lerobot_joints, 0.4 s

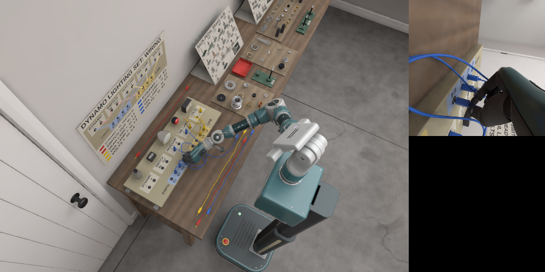R joints 34 48 -72 95 -65 9 46, 529 -56 43, 80 23 -56, -25 97 4, 0, tips 15 38 124, 16 54 125, 6 43 74, -10 40 65, -21 39 59. Torso joints 876. Base. Camera 161 444 1482, 21 -41 -89, -87 -49 2
{"j1.pos": 33.8, "j2.pos": 48.2, "j3.pos": -71.6, "j4.pos": 95.0, "j5.pos": -65.2, "j6.pos": 9.5, "j7.pos": 46.1, "grip.pos": 0, "thumb_x.pos": 15.2, "thumb_y.pos": 38.0, "thumb_z.pos": 124.3, "index_x.pos": 16.3, "index_y.pos": 54.1, "index_z.pos": 125.5, "middle_x.pos": 6.2, "middle_y.pos": 43.4, "middle_z.pos": 73.6, "ring_x.pos": -9.6, "ring_y.pos": 40.3, "ring_z.pos": 65.2, "little_x.pos": -21.4, "little_y.pos": 39.2, "little_z.pos": 58.8, "t1.pos": 876.4, "forward.pos": 0.0, "left.pos": 0.0, "turn_left.pos": 0.0}

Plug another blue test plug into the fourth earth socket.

{"j1.pos": 32.3, "j2.pos": 47.6, "j3.pos": -69.9, "j4.pos": 94.1, "j5.pos": -64.6, "j6.pos": 10.4, "j7.pos": 44.5, "grip.pos": 0, "thumb_x.pos": 18.1, "thumb_y.pos": 62.6, "thumb_z.pos": 114.4, "index_x.pos": 21.2, "index_y.pos": 29.4, "index_z.pos": 114.5, "middle_x.pos": 6.2, "middle_y.pos": 43.4, "middle_z.pos": 68.3, "ring_x.pos": -9.6, "ring_y.pos": 40.2, "ring_z.pos": 61.1, "little_x.pos": -20.2, "little_y.pos": 39.3, "little_z.pos": 55.2, "t1.pos": 876.4, "forward.pos": 0.0, "left.pos": -0.1, "turn_left.pos": 0.0}
